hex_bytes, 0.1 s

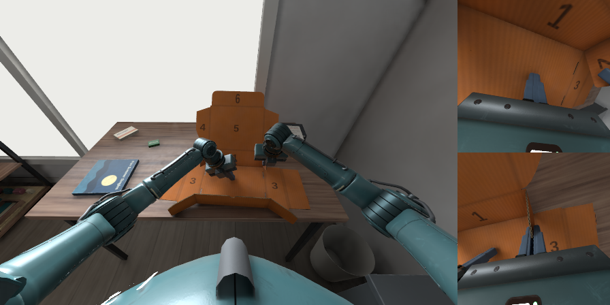R 152 473 464, 4 92 38, 100 -1 -8, 3. L 14 530 435, 44 89 14, 90 -44 -7, 0. Base. Camera 546, 0 67 74, 100 0 0

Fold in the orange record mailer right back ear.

79A7FC83A7F38317FCF88800800800800800800FFB800800800
